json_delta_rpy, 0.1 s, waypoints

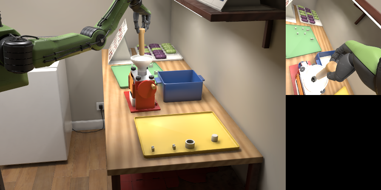R 729 -41 414, 0 0 -100, 98 19 0, 29, tips 15 23 124, 24 67 125, 7 68 125, -10 43 56. Base. Camera -291 -1269 763, 59 70 -40, 76 -64 -1

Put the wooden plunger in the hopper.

{"arm": {"position": {"x": 1.0, "y": -1.0, "z": -16.6}, "grip": 0.15, "thumb": {"thumb_x": 1.5, "thumb_y": 20.6, "thumb_z": -5.2}, "index": {"index_x": -1.8, "index_y": -11.4, "index_z": -3.1}, "middle": {"middle_x": -0.4, "middle_y": -9.8, "middle_z": -3.8}, "ring": {"ring_x": 0.0, "ring_y": 0.1, "ring_z": 0.0}}}
